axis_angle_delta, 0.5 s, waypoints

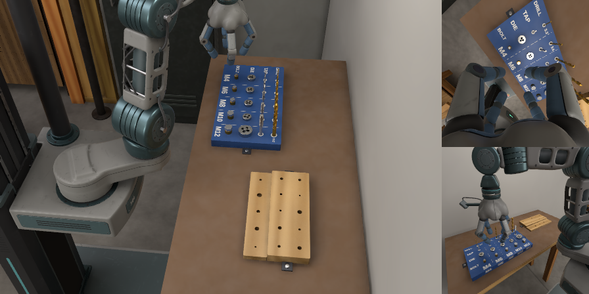R 380 383 167, 1 0 -100, 25 -97 0, 60, tips 0 -40 158, 39 0 158, 0 39 158, -39 0 158. Base. Camera 510 -789 980, -9 70 -71, 99 12 -2

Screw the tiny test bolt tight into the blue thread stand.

position: -1.5 -5.9 5.6; rotation: -0.02 0.00 1.00 17.7; gripper: 6.0; thumb: 0.0 0.0 0.0; index: 0.0 0.0 0.0; middle: 0.0 0.1 0.0; ring: 0.0 0.0 0.0
base: 0.0 0.0 0.0
